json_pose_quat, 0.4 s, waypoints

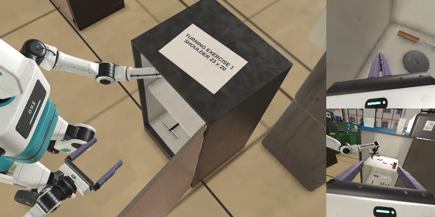R 418 -69 772, 49 85 -20, 86 -50 -1, 128. L 612 502 540, 5 57 -82, 100 -9 0, 8. Camera 717 -433 1878, -10 47 -88, 98 19 -1
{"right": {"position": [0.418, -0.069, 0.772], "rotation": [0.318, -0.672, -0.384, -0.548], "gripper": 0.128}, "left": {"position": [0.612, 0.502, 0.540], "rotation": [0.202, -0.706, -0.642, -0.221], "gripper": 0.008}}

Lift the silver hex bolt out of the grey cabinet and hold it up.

{"left": {"position": [0.612, 0.502, 0.553], "rotation": [0.203, -0.706, -0.642, -0.220], "gripper": 0.000}}
